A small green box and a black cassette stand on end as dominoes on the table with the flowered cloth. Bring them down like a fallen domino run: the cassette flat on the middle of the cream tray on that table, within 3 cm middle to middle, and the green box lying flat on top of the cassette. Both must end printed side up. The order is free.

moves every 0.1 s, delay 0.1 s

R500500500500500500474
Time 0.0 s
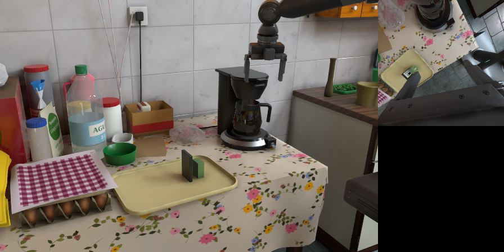C520 R566569549500599513600499508110e661496515

R494506497501501500500
R485515494502503501500
R475524490504507504500
R469530488506513508500
R465534486507518513500
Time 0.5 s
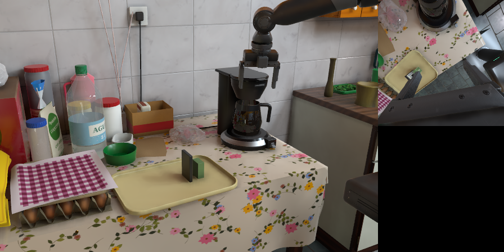C520 R557578546496598518600504497096e655498515

R463536485506521518500
R462536485502521522500
R462536485498520524500
R464535486493519525500
R465534485488517525500
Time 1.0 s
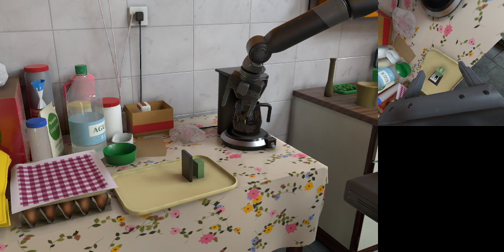C520 R537597538469592525584538462084e646501512

R467532487483515523500
R469530487480514521500
R471528489477513518500
R473527489474511515500
R475524492472509511500
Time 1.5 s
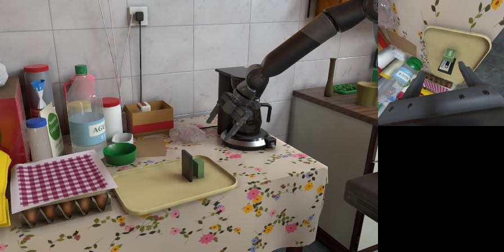C520 R522613531443582503556542429084e636507521

R477521492471508508500
R480517493473506506500
R483515493476504503500
R484513494480503501500
R485513494484502500500
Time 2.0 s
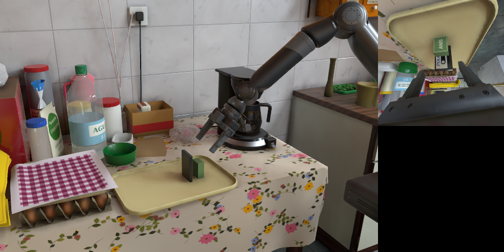C520 R512623527437573475545510411084e630522551

R488511495489501500500
R491508497494500500500
R495505498
hold
R499501499
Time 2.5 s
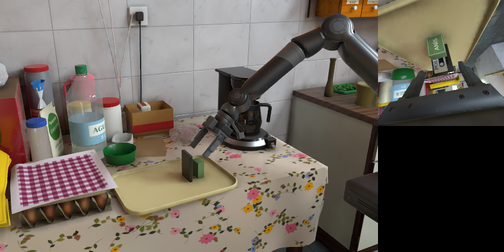C520 R508627525437571468545500411084e627529558

hold
hold
hold
R495504498
R490509495
R487512493
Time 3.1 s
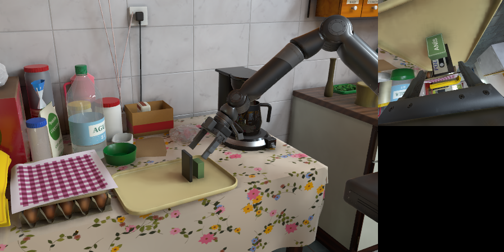C520 R505629524437571468545500411084e624531557

R487512493
R488512494
R490510494
R493508497
R495506497500500500476
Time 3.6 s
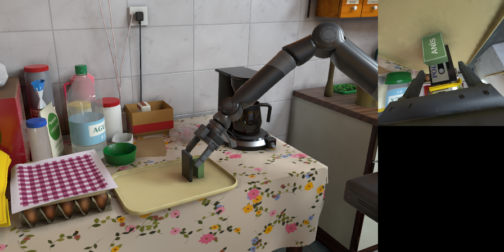C520 R500635521437571468545500411084e618536555

R497503499
R498501499
hold
hold
hold
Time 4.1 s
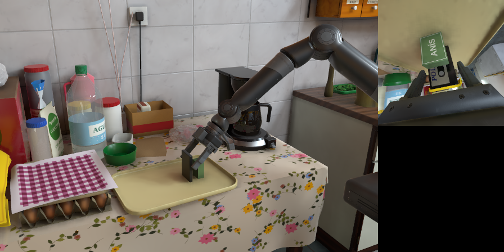C520 R499636521437571468545500411070e617537555

hold
hold
hold
R498494498502499501500
R496488497504498502500
R496487496509497504500
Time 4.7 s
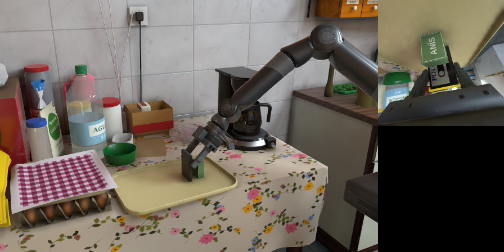C520 R498634520436571469546503411063e617536553

R496490496514496505500
R496493495520494506500
R496494496523493507500
R496496496526492506500
R495497496529492505500
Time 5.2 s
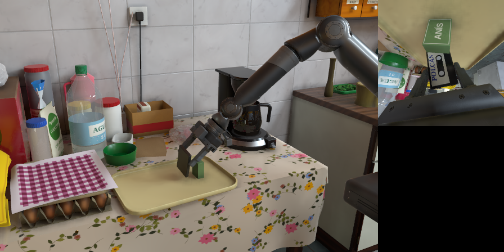C520 R496630518431571487553538424063e615527535

R495497495530491502500
R495498495530491500500
R495499496530492498500
R494501495530492496500
R494502496530492494500
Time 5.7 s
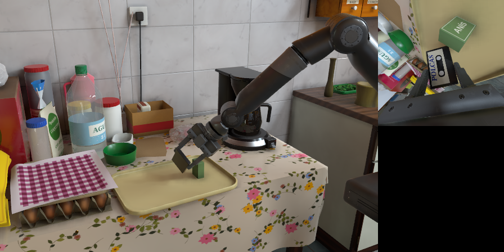C520 R493630515431571513564568463063e612526496

R495503496529492492500
R495503495528491490500
R495505496528491487500e495532448
R495507497527492485500e493533458
R496509495525492484500e492531470
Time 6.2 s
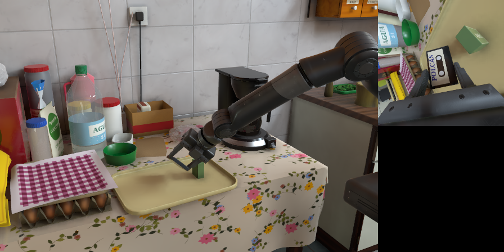C520 R490632513441571538579561508063e609540468

R496510497523491482500e490529482
R496511497522491480500e488528490
R497511497520492479500e486526497
R498512498517492479500e486525502
R498514498513493481500e486524505
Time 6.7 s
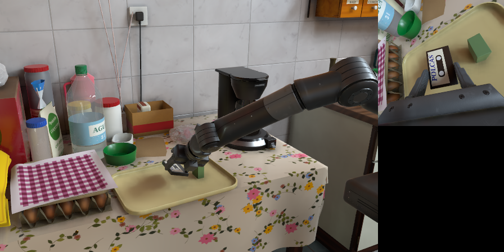C520 R489637511459571557590521538063e603553464

R498516498511494483500
R498518499507496489500
R499518499503498494500
R500512500501499498500
hold
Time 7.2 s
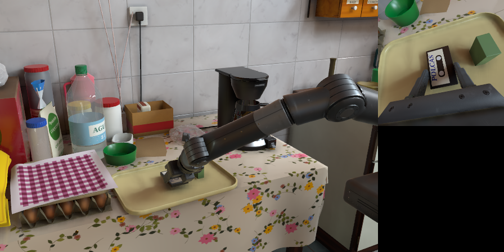C520 R488645511468571563589500545063e598562466

hold
hold
R500500500
R500502500
R500503500
R500504500
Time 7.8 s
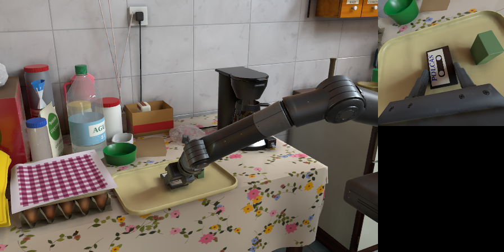C520 R488647510468571563589500545063e598563465

R500504500
R500505500
R500505500
R500500500
hold
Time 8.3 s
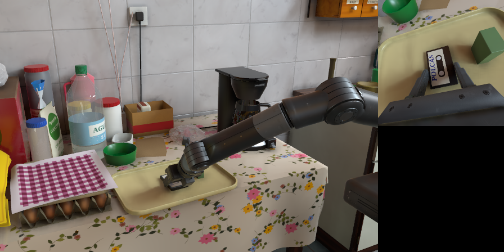C520 R488648510467571563589501545063e598564465

hold
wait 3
R501500500500500500511
hold
hold
hold
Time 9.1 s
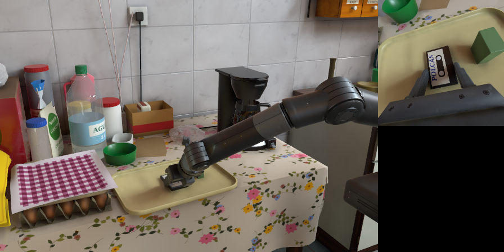C520 R488648510467571563589501545063e598564465

hold
hold
R500498500
R501490499
R503479497499501502500
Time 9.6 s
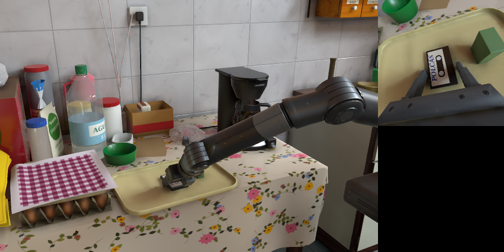C520 R488647510468571563589500545074e598564465

R505473496495503508500
R506473498491505514500
R508475501487507519500
R509477503483509522500
R510479504480510523500
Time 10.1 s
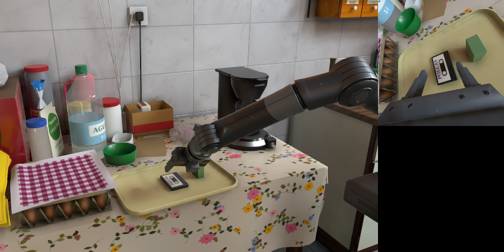C520 R492634510455571554589531533074e607547463

R510480506478510522500
R512481507476509520500
R514482509475509518500
R516485510473509515500
R516487511472510513500
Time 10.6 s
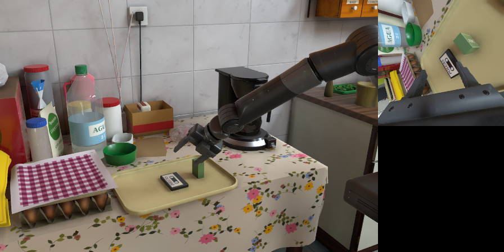C520 R497625513438571534576565501074e615532469

R516489512473509511500
R516492511474508508500
R515494512475507506500
R513496510477507504500
R512498509478506502500
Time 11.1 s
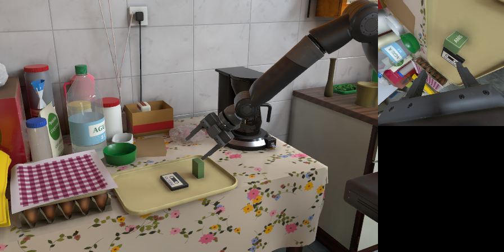C520 R506621520430571509560565454074e623515505

R512500509478505501500
R511500511478506500500
R511503510478506499500
R511505510476507497500
R512509512473507495500
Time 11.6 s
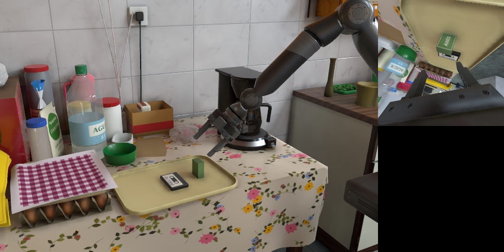C520 R511622525430571492554545428074e628515531

R511512511473507494500
R509514510476507493500
R506517506481505493500
R503520504486504495500
R501519502491502497500
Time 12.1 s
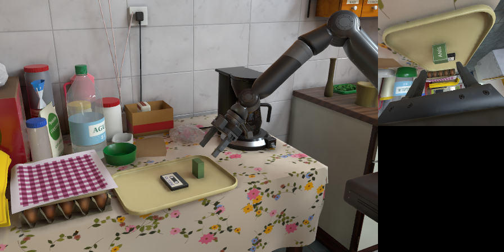C520 R516629529436571471546506412074e633526561

R500514500496501498500
R500508501
R499504500
hold
hold
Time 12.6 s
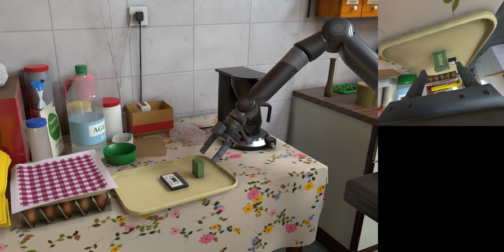C520 R516634529437571468545500411074e631532566

R500501500
R496505498500499500500
R491510496
R488513494500499500500
R488514494500499500500
R489512495
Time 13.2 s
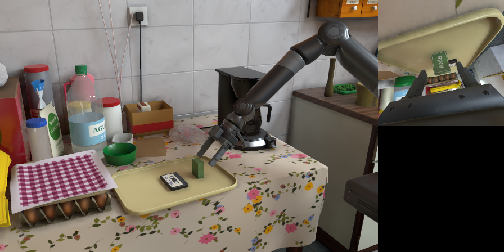C520 R512639528438571467546500411074e626537566

R491510495
R492508497
R495506497500500500467
R497504498
hold
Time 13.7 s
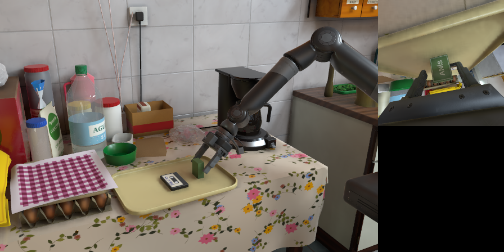C520 R508643526438571467547500411074e622541565

R499500500
hold
hold
hold
hold
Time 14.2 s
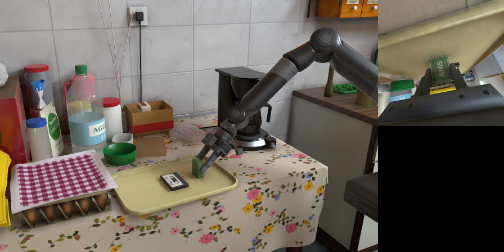C520 R508643526438571467546500411044e621541565

hold
R496496497503499501500
R492492495506498503500
R490491493511496505500
R492494495516495506500
R492494493522493507500
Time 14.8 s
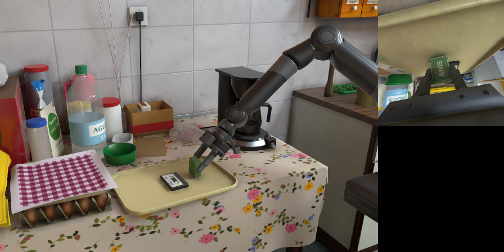C520 R504641523435571474551516415044e619536556

R491495495526493507500
R490495494528492506500
R491495494529491504500
R491496495529491502500e488488420
R491496495528492500500e489495419
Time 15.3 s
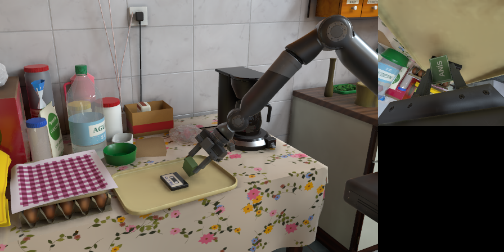C520 R500639521430572496558553438044e613527530

R491496495528493498500e491503417
R491496495528493496500
R491498494528492494500
R490497494529492491500
R490498494530491489500
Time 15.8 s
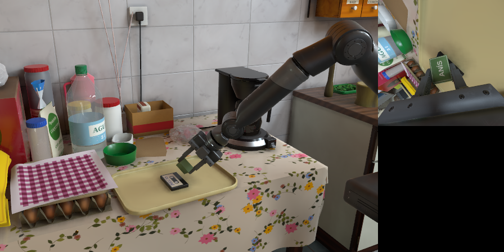C520 R495637517434572524570569484044e609533482

R490498494529491486500
R490500495528491484500
R491501494526491482500
R492503495525491480500
R493503497522492478500
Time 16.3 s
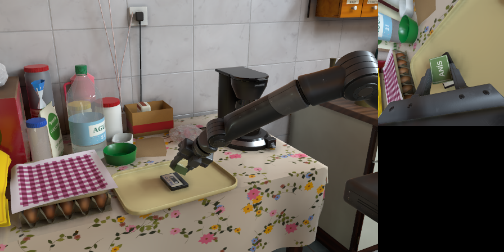C520 R490637514449571548586543526044e606550461

R494504496519492478500
R495505498516493480500
R495507497512493482500
R496510499508495487500
R498510498505497492500
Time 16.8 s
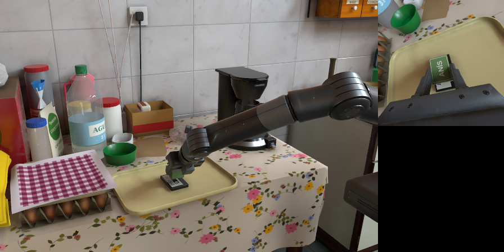C520 R487639513466571561590506543044e600560463

R499507499502499496500
R500502500
hold
hold
R500500500
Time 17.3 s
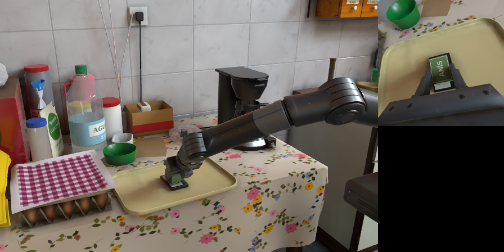C520 R487642512469571563589500545044e598564464

R500502500
R500503500
R500504500
R500504500
R500505500
R500504500
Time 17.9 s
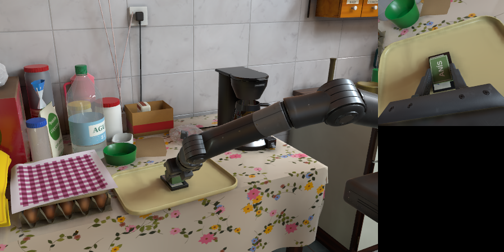C520 R487644512468571563589500545044e598565464

R500499500
R500499500
hold
hold
hold
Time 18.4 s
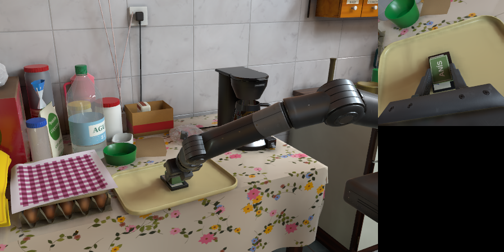C520 R487644512469571563589500545044e598565464

hold
R500500500500500500513
hold
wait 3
R500499500
R501495498500500500533
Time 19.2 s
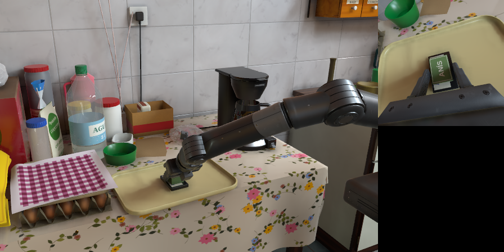C520 R487644512469571563589500545057e598565464

R502486495
R505477490
R507469486
R508463483
R509458481
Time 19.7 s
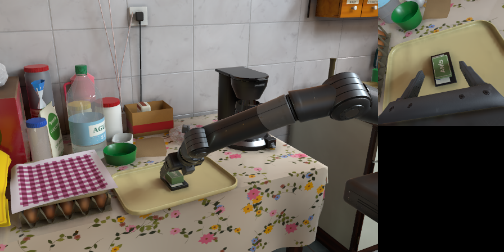C520 R489634508468571563589500545090e602556462

R510458479
R510461480e516481491
R508468483
R507475487
R505483492
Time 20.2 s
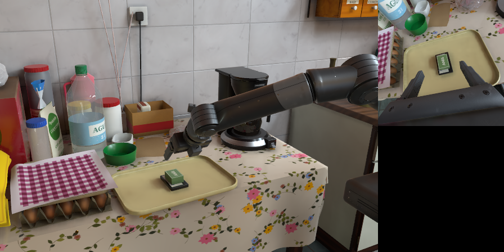C520 R494614498468571563589500545090e610547458

R502491496
hold
hold
hold
hold
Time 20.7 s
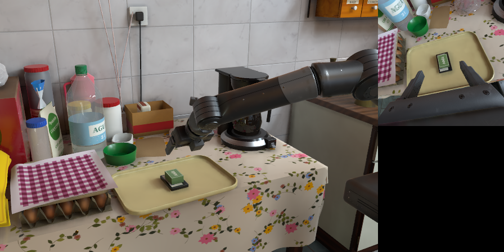C520 R495611497469571563589500545090e611545458

hold
hold
hold
hold
hold
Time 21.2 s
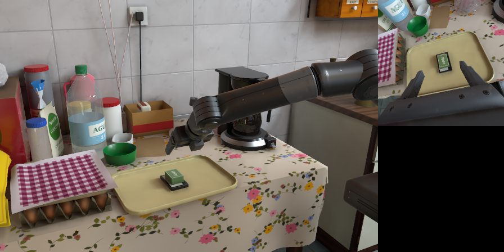C520 R495611497469571563589500545090e611545458

done
